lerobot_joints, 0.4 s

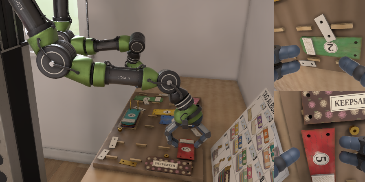R joints -12 19 66 -14 -46 -163, 641 -130 73, 2 -5 -100, -100 0 -2, 51, tips 0 -34 131, 12 33 133, -12 33 133. L joints 8 -11 107 -20 -109 -23, 413 315 102, 39 14 -91, -90 29 -34, 50, tips 0 34 131, 12 -33 132, -12 -33 132. Torso joints 783. Base. Camera 638 -930 583, -19 91 -37, 98 21 1
{"right_j1.pos": -11.7, "right_j2.pos": 18.8, "right_j3.pos": 66.3, "right_j4.pos": -13.6, "right_j5.pos": -45.6, "right_j6.pos": -163.5, "right_grip.pos": 40, "right_thumb_x.pos": 0.0, "right_thumb_y.pos": -34.4, "right_thumb_z.pos": 131.2, "right_index_x.pos": 11.5, "right_index_y.pos": 33.4, "right_index_z.pos": 132.6, "right_middle_x.pos": -11.5, "right_middle_y.pos": 33.3, "right_middle_z.pos": 132.6, "left_j1.pos": 7.8, "left_j2.pos": -11.1, "left_j3.pos": 107.4, "left_j4.pos": -20.3, "left_j5.pos": -109.3, "left_j6.pos": -22.6, "left_grip.pos": 40, "left_thumb_x.pos": 0.0, "left_thumb_y.pos": 34.4, "left_thumb_z.pos": 131.2, "left_index_x.pos": 11.5, "left_index_y.pos": -33.0, "left_index_z.pos": 132.3, "left_middle_x.pos": -11.5, "left_middle_y.pos": -32.7, "left_middle_z.pos": 132.0, "t1.pos": 783.4, "forward.pos": 0.0, "left.pos": 0.0, "turn_left.pos": 0.0}

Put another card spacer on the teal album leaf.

{"right_j1.pos": -11.7, "right_j2.pos": 18.8, "right_j3.pos": 66.3, "right_j4.pos": -13.6, "right_j5.pos": -45.6, "right_j6.pos": -163.5, "right_grip.pos": 40, "right_thumb_x.pos": 0.0, "right_thumb_y.pos": -34.6, "right_thumb_z.pos": 131.8, "right_index_x.pos": 11.5, "right_index_y.pos": 33.4, "right_index_z.pos": 133.1, "right_middle_x.pos": -11.5, "right_middle_y.pos": 33.3, "right_middle_z.pos": 133.1, "left_j1.pos": -0.3, "left_j2.pos": -3.9, "left_j3.pos": 93.5, "left_j4.pos": -41.1, "left_j5.pos": -101.4, "left_j6.pos": -67.0, "left_grip.pos": 40, "left_thumb_x.pos": 0.0, "left_thumb_y.pos": 34.7, "left_thumb_z.pos": 131.2, "left_index_x.pos": 11.5, "left_index_y.pos": -33.3, "left_index_z.pos": 132.7, "left_middle_x.pos": -11.5, "left_middle_y.pos": -33.0, "left_middle_z.pos": 132.0, "t1.pos": 783.5, "forward.pos": 0.2, "left.pos": 0.2, "turn_left.pos": 0.0}
